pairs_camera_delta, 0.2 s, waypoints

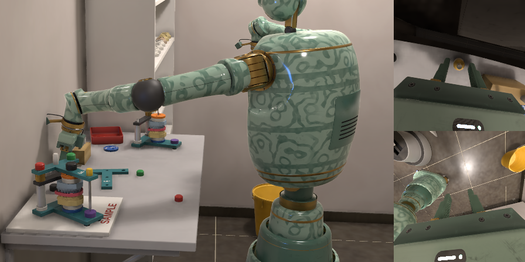R 247 -216 2392, -3 96 26, 16 -25 95, 40. L -417 108 1811, -26 92 27, 4 -27 96, 44. Base. Camera 1486, 3 -96 -28

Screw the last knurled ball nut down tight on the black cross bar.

R: position x=+0 y=+0 z=+0 | L: position x=+0 y=+1 z=+0 rotation rx=+0.5 ry=+0.0 rz=+0.1 grip=-40 | base forward=+0 left=+0 turn_left=+0.0
